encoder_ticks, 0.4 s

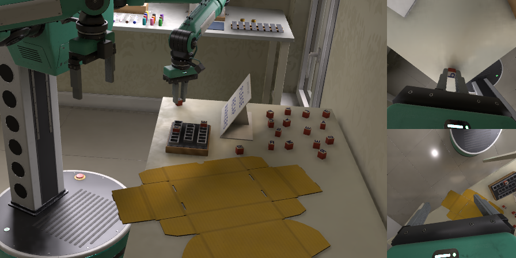R joints 127 69 -109 119 -71 98 -131, 459 -351 274, 0 0 -100, 0 100 0, 110. L joints 89 48 -108 132 77 -77 -124, 401 181 24, -1 1 -100, -49 -87 0, 19. Torso joints 535. Base. Camera 1163 -1231 754, -39 79 -47, 88 47 6
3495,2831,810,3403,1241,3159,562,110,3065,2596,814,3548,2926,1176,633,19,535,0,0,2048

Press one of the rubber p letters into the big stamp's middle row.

3496,2831,809,3403,1242,3160,562,110,3091,2600,826,3557,2960,1163,640,0,535,0,0,2048
